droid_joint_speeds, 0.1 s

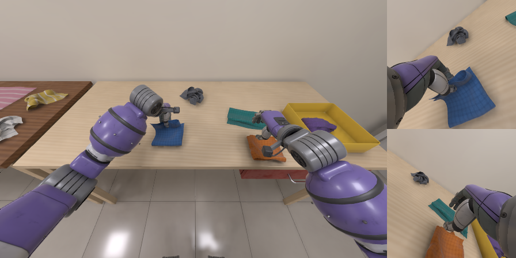R joints 27 40 -6 135 12 -65 34, 502 -241 928, 44 0 -90, 90 0 44, 44, tips 14 17 124, 21 76 125, 4 76 125, -12 77 122. L joints 67 24 -37 101 21 -89 39, 579 118 876, -1 0 -100, -100 0 1, 2, tips 15 -38 124, 21 -54 125, 4 -55 125, -13 -49 122. Torso joints 413. Base. Head 0 48. Camera 171 0 1292, 67 0 -74, 0 -100 0

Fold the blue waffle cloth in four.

[0.00, 0.00, 0.00, 0.00, 0.00, 0.00, 0.00, 0.54, 0.000, 0.000, 0.000, 0.000, 0.000, 0.000, 0.000, 0.000, 0.000, 0.000, 0.000, 0.000, 0.27, -0.21, 0.00, -0.72, 0.26, -0.04, -0.25, 0.99, 0.000, 0.000, 0.000, 0.000, 0.000, 0.000, 0.000, 0.000, 0.000, 0.000, 0.000, 0.000, 0.000, 0.000, 0.000, 0.00, 0.00, 0.00]
